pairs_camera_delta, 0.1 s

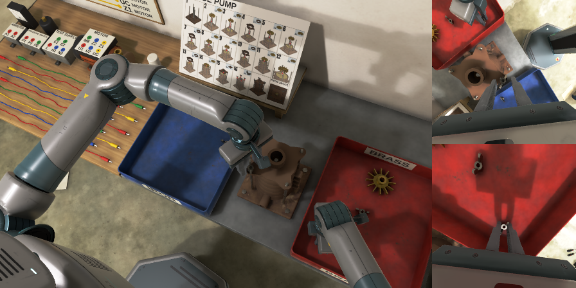R 312 284 1093, 12 42 90, -2 91 -42, 17. L 90 58 998, 13 42 90, -80 58 -16, 42. Base. Camera 1980, -12 -42 -90

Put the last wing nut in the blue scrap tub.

R: position x=+1 y=+1 z=+0 rotation rx=+0.1 ry=-0.1 rz=+0.0 grip=-17 | L: position x=+5 y=+5 z=+7 rotation rx=+2.6 ry=+7.0 rz=+15.3 | base forward=+0 left=+0 turn_left=+0.0
